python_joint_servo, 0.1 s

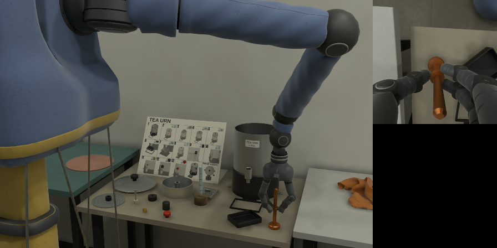R joints 80 61 -123 96 -49 -9 26, 621 -516 89, 0 1 -100, -13 99 1, 17, tips 0 -19 177, 15 19 179, -15 21 178. Torso joints 921. Base. Camera -774 -906 779, 85 46 -26, 48 -88 -1
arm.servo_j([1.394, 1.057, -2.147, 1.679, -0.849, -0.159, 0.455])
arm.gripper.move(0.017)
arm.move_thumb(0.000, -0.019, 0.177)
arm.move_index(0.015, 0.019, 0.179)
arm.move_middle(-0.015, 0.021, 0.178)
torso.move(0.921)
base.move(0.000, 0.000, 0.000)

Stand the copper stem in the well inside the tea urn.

arm.gripper.move(0.000)
arm.move_thumb(0.000, -0.007, 0.172)
arm.move_index(0.015, 0.013, 0.176)
arm.move_middle(-0.015, 0.012, 0.175)
